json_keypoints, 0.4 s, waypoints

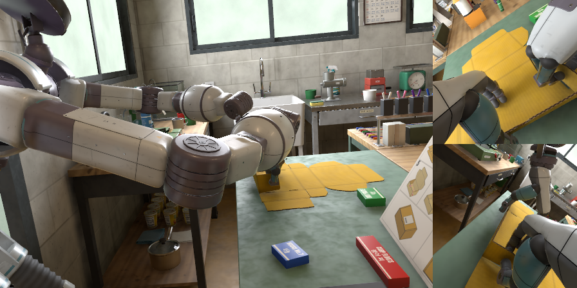R 768 18 851, 1 1 -100, 17 98 1, 0, tips 26 45 133, 28 67 135, 8 55 79. L 778 171 854, -22 3 -97, -96 17 23, 75, tips 21 -12 153, 30 -108 155, 6 -107 155. Base. Camera 388 -1119 1280, 17 96 -23, 98 -20 -9
{"right": {"points": [767.8, 16.8, 970.6, 766.8, 8.0, 850.5, 770.2, 27.7, 850.7], "thumb": [25.5, 45.0, 132.9], "index": [27.7, 67.0, 135.4], "middle": [8.5, 55.3, 79.0]}, "left": {"points": [805.5, 167.1, 970.9, 733.1, 178.9, 864.8, 823.9, 162.5, 843.3], "thumb": [21.5, -12.1, 153.3], "index": [30.2, -107.6, 154.9], "middle": [5.9, -106.7, 155.0]}, "base": [0.0, 0.0, 0.000]}

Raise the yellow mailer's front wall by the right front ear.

{"right": {"points": [771.7, 17.1, 967.2, 768.7, -0.3, 847.1, 775.1, 36.2, 847.3], "thumb": [24.4, 30.4, 135.0], "index": [25.7, 83.1, 135.3], "middle": [8.5, 55.1, 87.2]}, "left": {"points": [811.4, 166.2, 949.0, 745.7, 178.0, 843.6, 809.5, 166.8, 824.3], "thumb": [22.6, -32.4, 151.6], "index": [29.6, -93.9, 154.1], "middle": [5.9, -98.4, 153.8]}, "base": [0.1, -0.3, 0.000]}
